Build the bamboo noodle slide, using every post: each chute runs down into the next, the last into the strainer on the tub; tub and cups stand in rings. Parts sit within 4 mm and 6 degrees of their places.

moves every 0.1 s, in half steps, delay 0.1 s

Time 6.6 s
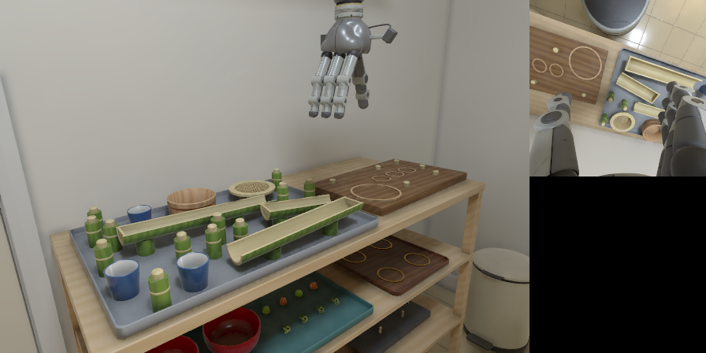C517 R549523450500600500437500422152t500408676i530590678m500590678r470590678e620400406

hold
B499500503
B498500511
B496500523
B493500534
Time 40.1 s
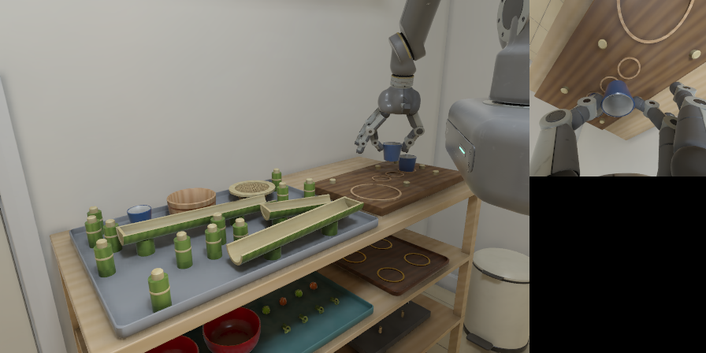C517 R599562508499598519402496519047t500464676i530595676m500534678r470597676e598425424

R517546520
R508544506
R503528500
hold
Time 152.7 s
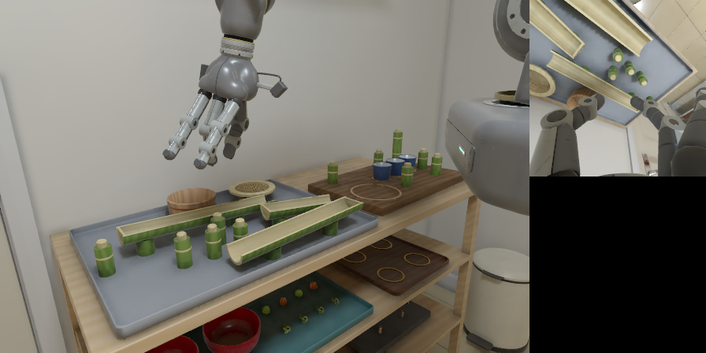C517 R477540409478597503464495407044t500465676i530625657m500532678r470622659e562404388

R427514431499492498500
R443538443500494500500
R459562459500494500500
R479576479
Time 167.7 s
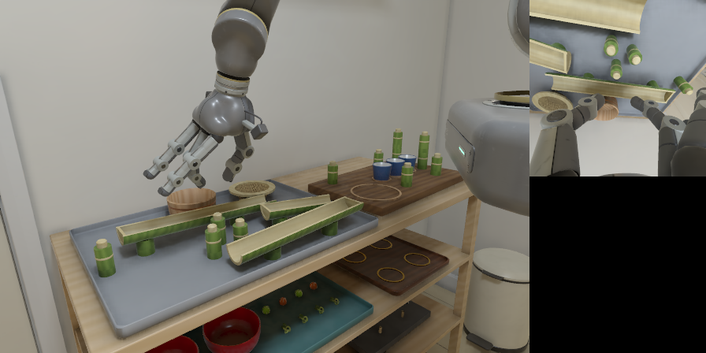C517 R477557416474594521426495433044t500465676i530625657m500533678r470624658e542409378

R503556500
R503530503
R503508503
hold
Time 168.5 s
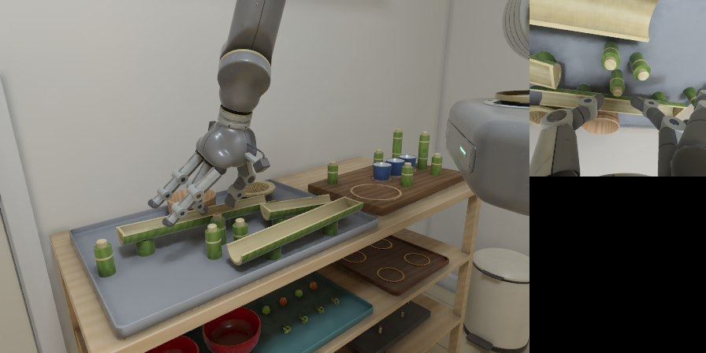C517 R477571416474594522426495433044t500465676i530625657m500533678r470624658e530417376

R500546500
R503528500
hold
hold
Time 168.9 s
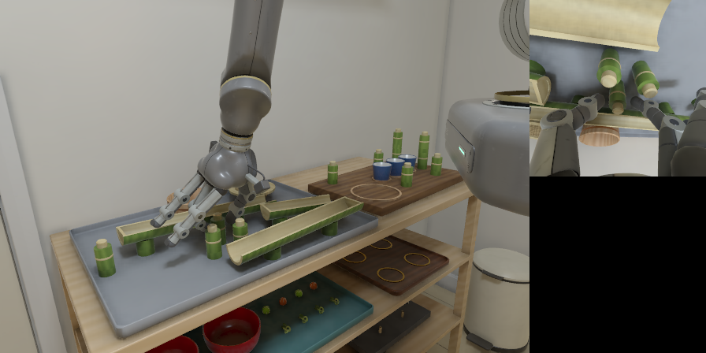C517 R477577416473594522426495433044t500465676i530625657m500533678r470624658e524421375

Rt500504500m500497500r500501499
Rt500512500m500489500
Rm500489500
Rt500502500i500499501m500497500
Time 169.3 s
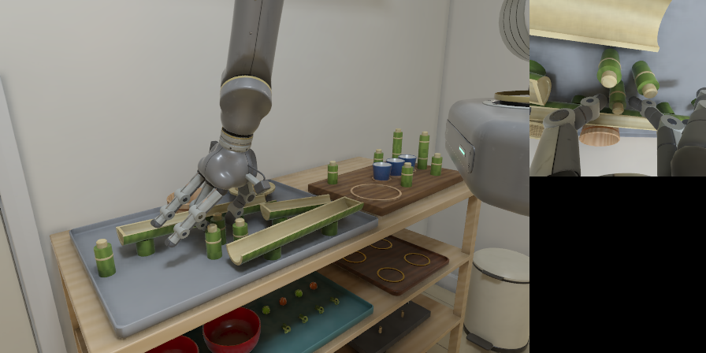C517 R477577416473594522426495433028t500473676i530625657m500525678r470623659e524421375

Rt500505499i500495504m500492498r500499500
Rt500509497i500493506m500486495r500496504
Rt500512496i500492506m500483494r500493506
Ri500492506m500485495r500493506
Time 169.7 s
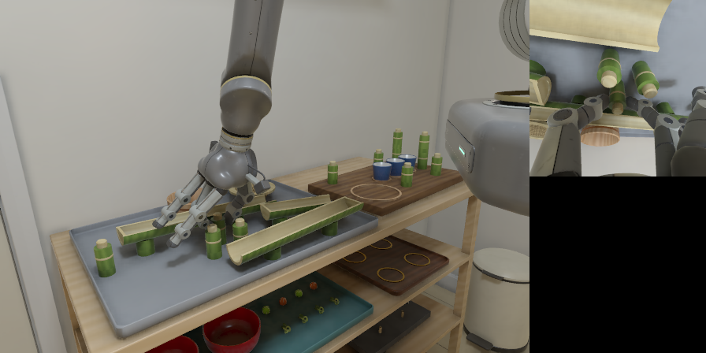C517 R477577416473594522426495433024t500475675i530618662m500523677r470618663e524421375

Rt500512496i500492506m500484494r500492506
Ri500492505m500484495
Ri500492505r500497502
R500494500i500492505r500499501
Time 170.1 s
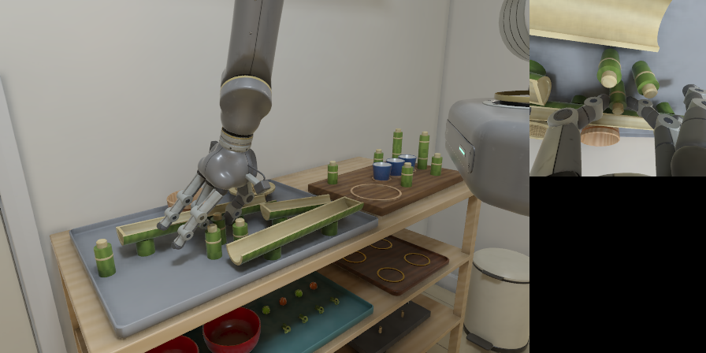C517 R477577416473594522426495433024t500475675i530608669m500523677r470609670e524421375

R500470500i500492505
R501442502i500492505m500483494
R508418506i500492504
R515406514
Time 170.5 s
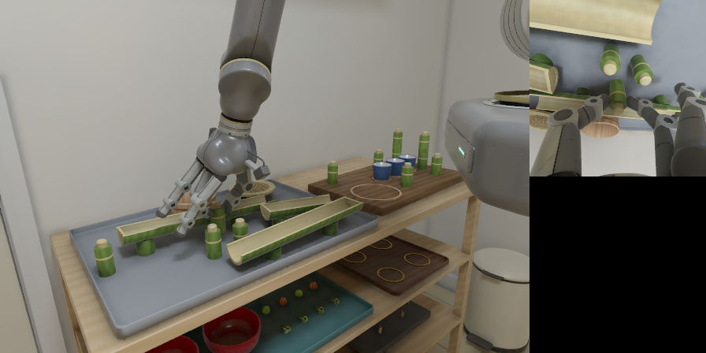C517 R478566417473594522426495433024t500475675i530599675m500523677r470608670e535413376

R532410531e600448527
R549426547e593458522
R562450560e579472524
R572474568e565484529
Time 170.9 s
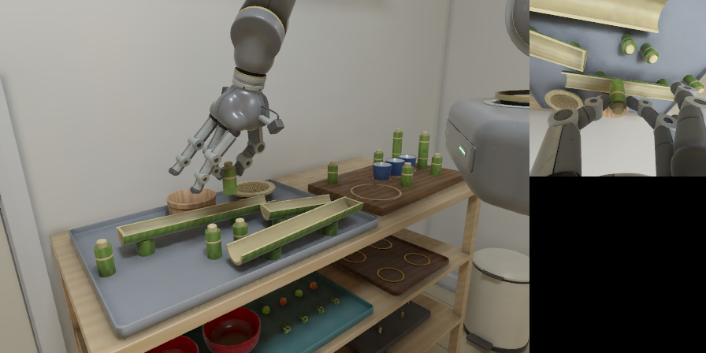C517 R488549426473594522426495433024t500475675i530596676m500523677r470609670e555404381

R574490573e553492534
R574496573e546498534
R576500572e544500533
R574500571e546504534
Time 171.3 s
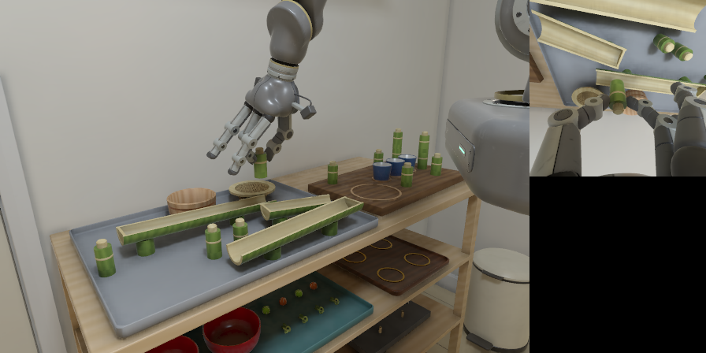C517 R504548442473594522426495433024t500475675i530596676m500523677r470609670e566403388

R573500569e550506536
R573500569e552508539
R574500571e554510538
R576500572e556512537
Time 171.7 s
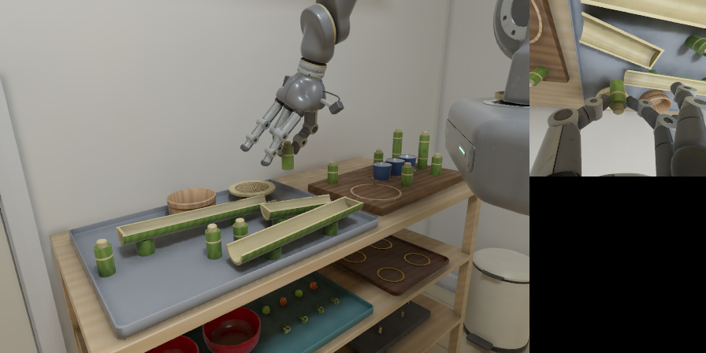C517 R521548458473594522426495433024t500475675i530596676m500523677r470609670e578404397

R576500572e556514534
R577500574e554516532
R577500574
R576500572
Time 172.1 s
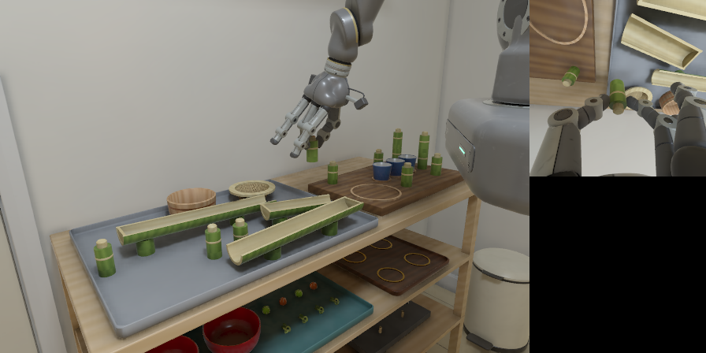C517 R538548474473594522426495433024t500475675i530596676m500523677r470609670e590408404

R576500572
R577500574
R577500574
R576500572
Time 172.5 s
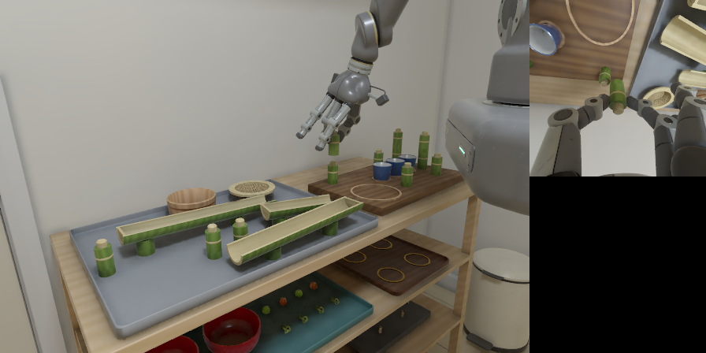C517 R555548491473594522427494432024t500475675i530596676m500523677r470609670e601414411

R576500572
R577500574
R577500574
R576500572
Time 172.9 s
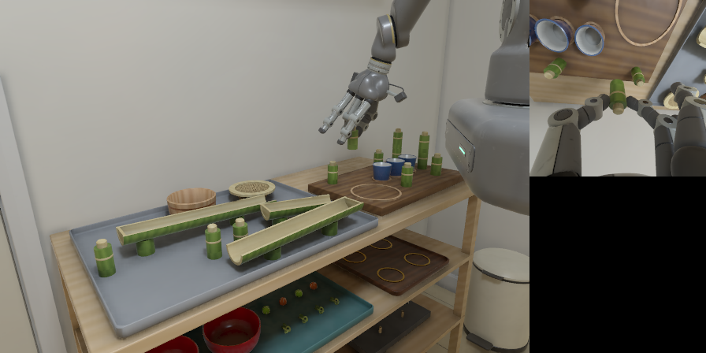C517 R572548507473594521426494432024t500475675i530596676m500523677r470609670e611421417

R576500572
R576502572
R569506567
R561512558
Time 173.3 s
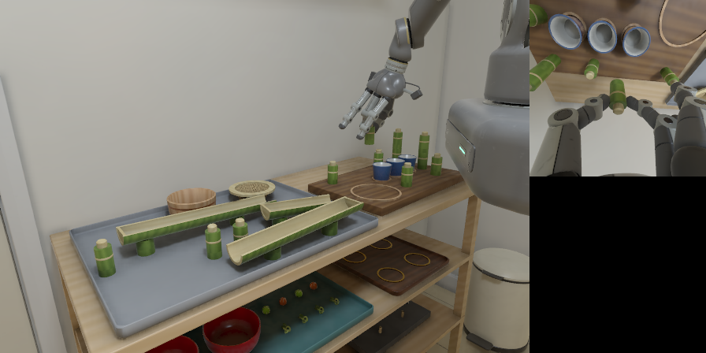C517 R588548523473594521426494432024t500475675i530596676m500523677r470609670e618432424

R545522543
R531528529
R516520515
hold
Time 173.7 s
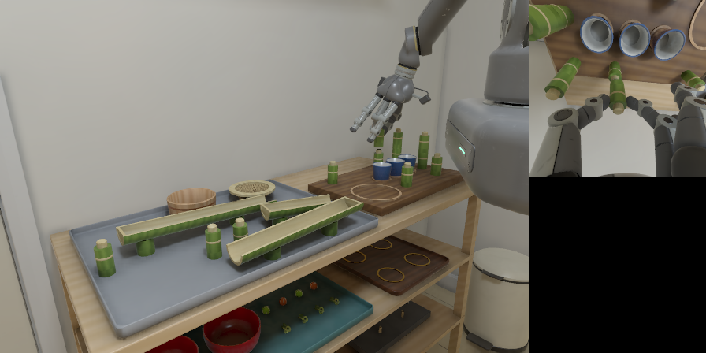C517 R596554530473594521426494433024t500475675i530596676m500523677r470609670e620440429

hold
R499500498
hold
R500504500
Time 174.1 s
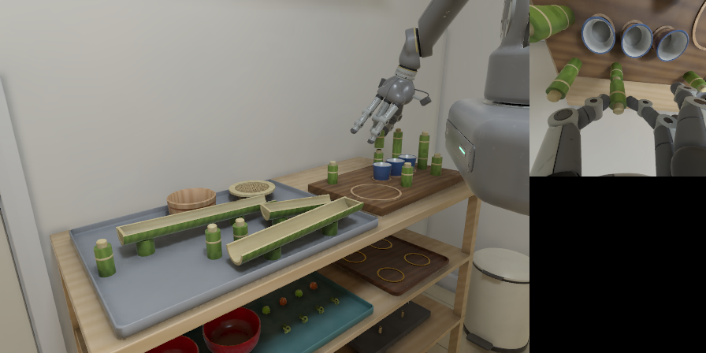C517 R596554530473594522426495433024t500475675i530596676m500523677r470609670e620440429

R500506500
R500510500
R498510501498500501500
R500510500
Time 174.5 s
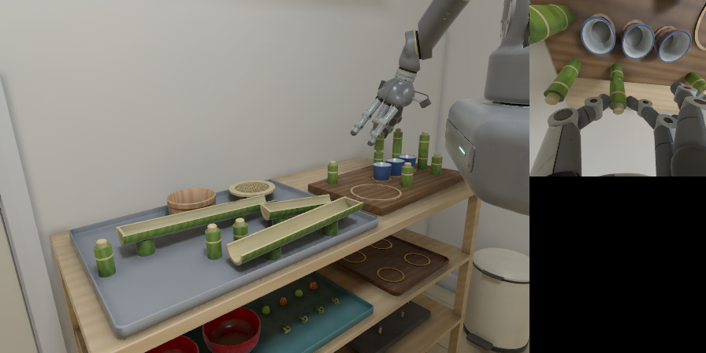C517 R596556530473594521426494433024t500475675i530596676m500523677r470609670e621441430

R500512500
R499512498
R499510498
R500506500
